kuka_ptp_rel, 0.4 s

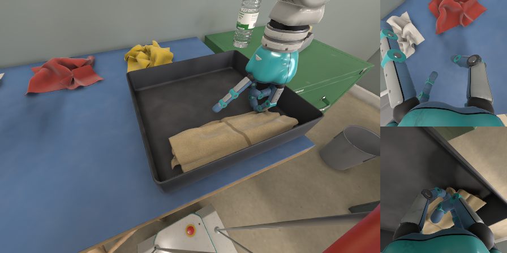R joints 51 68 -77 128 68 -75 -96, 300 -276 22, -7 0 -100, -98 18 6, 0, tips 0 -4 121, -17 0 79, 0 7 122, -99 0 106. L joints 73 62 -76 122 -124 74 7, 481 221 158, 48 -1 -88, 25 -96 15, 40, tips 0 27 123, 96 0 108, 0 -27 123, -96 0 108. Torso joints 466. Base. Head -26 52. Camera 144 -33 253, 56 -27 -78, -44 -90 0

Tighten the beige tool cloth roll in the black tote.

R: GRIP(24.6)
R: SET_thumb({thumb_x 0.0, thumb_y -18.6, thumb_z 3.8})
R: SET_middle({middle_x 0.0, middle_y 17.2, middle_z 2.6})
